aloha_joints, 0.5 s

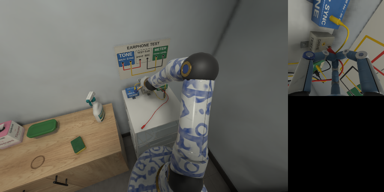R joints 20 34 28 113 35 -18 -41, 674 33 101, 77 4 -64, 64 -2 77, 1, tips 0 -8 129, 9 3 132, -9 2 133. Torso joints 551. Base. Head -9 48. Camera 18 138 694, 66 -10 -74, -16 -99 0
[0.346, 0.588, 0.491, 1.980, 0.607, -0.319, -0.721, 0.01, 0.000, -0.008, 0.129, 0.009, 0.003, 0.132, -0.009, 0.002, 0.133, 0.551, 0.000, 0.000, 0.000, -0.156, 0.840]

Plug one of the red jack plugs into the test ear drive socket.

[0.355, 0.595, 0.498, 1.976, 0.590, -0.315, -0.718, 0.00, 0.000, -0.005, 0.128, -0.003, -0.002, 0.123, 0.003, -0.002, 0.123, 0.551, 0.000, 0.000, 0.000, -0.159, 0.839]
